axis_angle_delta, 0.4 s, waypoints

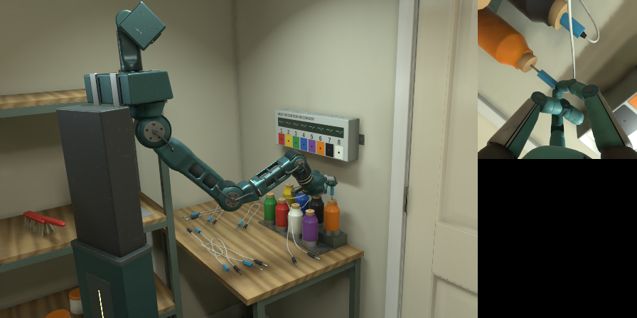R 667 -317 249, 93 -21 -31, 32 4 95, 15, tips 0 29 106, 8 4 151, -8 5 151. Base. Camera -727 -948 755, 77 59 -25, 60 -80 -5

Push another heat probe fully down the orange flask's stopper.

position: 0.0 0.0 -3.4; rotation: -0.26 0.71 0.65 0.8; gripper: 1.6; thumb: 0.0 0.0 0.1; index: -1.6 -1.0 -1.1; middle: 1.7 -1.0 -1.1
base: 0.0 0.0 0.0
